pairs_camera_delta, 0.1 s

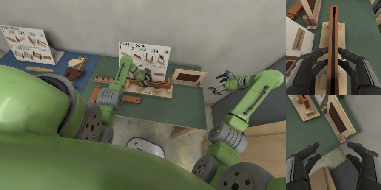R 472 -66 698, -20 -1 98, 61 -78 12, 72, tips 18 -44 147, 18 44 146, -18 44 146, -18 -44 146. L 49 -92 854, 62 45 65, -14 87 -47, 15, tips 18 15 146, 18 -16 146, -18 -16 146, -18 15 145. Base. Head 22 62. Camera 812, 0 -47 -88

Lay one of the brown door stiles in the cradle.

R: position x=+0 y=+0 z=+0 rotation rx=+0.0 ry=-0.1 rz=+0.0 grip=+1 thumb thumb_x=+0 thumb_y=+0 thumb_z=+0 index index_x=+0 index_y=+0 index_z=+0 middle middle_x=+0 middle_y=+0 middle_z=+0 ring ring_x=+0 ring_y=+0 ring_z=+0 | L: position x=-11 y=-3 z=+10 rotation rx=+0.4 ry=+1.6 rz=+0.9 grip=-15 thumb thumb_x=+0 thumb_y=-31 thumb_z=-18 index index_x=+0 index_y=+42 index_z=-27 middle middle_x=+0 middle_y=+43 middle_z=-28 ring ring_x=+0 ring_y=-42 ring_z=-27 | base forward=+0 left=+0 turn_left=+0.0
